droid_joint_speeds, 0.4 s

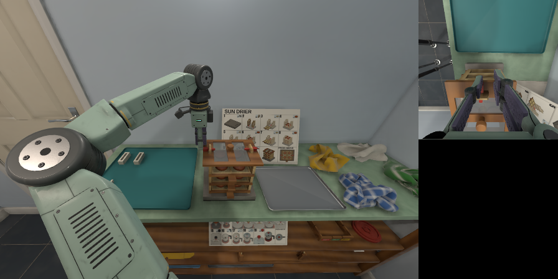R joints -56 116 74 94 63 103 -134, 702 22 223, 0 0 -100, 100 -1 0, 22. Torso joints 612. Base. Camera 245 -2 541, 84 -2 -55, -2 -100 0

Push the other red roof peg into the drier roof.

[0.01, 0.00, 0.00, 0.00, 0.00, 0.00, -0.01, 0.82, 0.000, 0.000, 0.000, 0.000]
